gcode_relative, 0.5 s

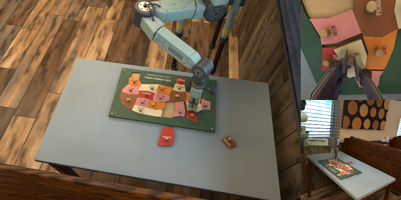R 644 -23 50, 12 1 -99, -98 19 -12, 12. Base. Camera 1260 -143 1069, -51 -8 -86, -16 99 0

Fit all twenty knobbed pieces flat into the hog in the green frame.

G91 G1 X1.0 Y-1.2 Z-0.1 A-0.5 B6.1 C1.5 S7.3
